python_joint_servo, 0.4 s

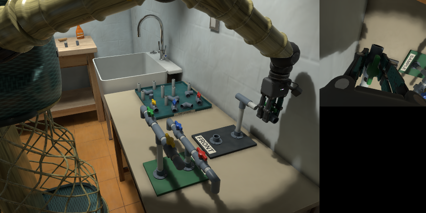R joints 114 33 23 64 -39 -58 -88, 912 -475 204, 0 4 -100, -100 -2 0, 33. Torso joints 753. Base. Camera 278 -1031 653, 30 82 -48, 94 -35 -2
arm.servo_j([1.988, 0.573, 0.407, 1.125, -0.687, -1.009, -1.535])
arm.gripper.move(0.033)
torso.move(0.753)
base.move(0.000, 0.000, 0.000)

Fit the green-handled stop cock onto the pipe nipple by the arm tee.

arm.servo_j([1.974, 0.568, 0.402, 1.123, -0.682, -0.992, -1.516])
arm.gripper.move(0.023)
